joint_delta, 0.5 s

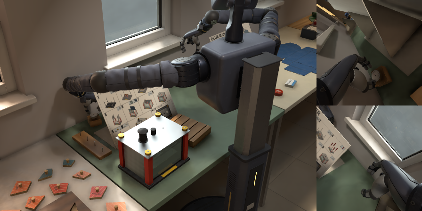R joints 100 51 -90 124 72 -67 50, 482 -114 308, 0 0 -100, 88 48 0, 56, tips 14 11 124, 24 82 126, 6 82 125, -10 40 66, -22 39 59. L joints 78 58 -106 54 143 -65 -117, 563 438 82, 20 0 -98, -1 100 0, 41, tips 15 -21 124, 23 -77 125, 6 -77 124, -10 -40 65, -21 -39 59. Torso joints 764. Base. Camera -933 966 1062, 72 -45 -53, -53 -85 -1

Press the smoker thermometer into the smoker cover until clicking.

R501500500500501500500499t500500500i500500500r500500499l500500500 L439472556442494467400505t499505501i500499500m500500501r500500500l500500500 B500500500
